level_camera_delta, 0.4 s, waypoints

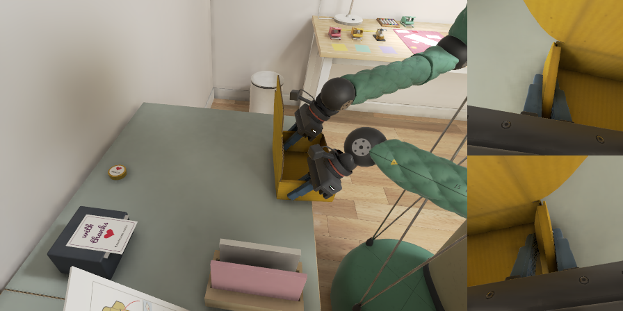R 171 549 701, -56 83 2, 4 0 100, 23. L 163 553 497, -65 76 3, 5 1 100, 9. Base. Camera 1328, 1 65 76, 100 -2 0

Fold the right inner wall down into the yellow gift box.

R500501504502501500485 L501506500500500501491 B500500500
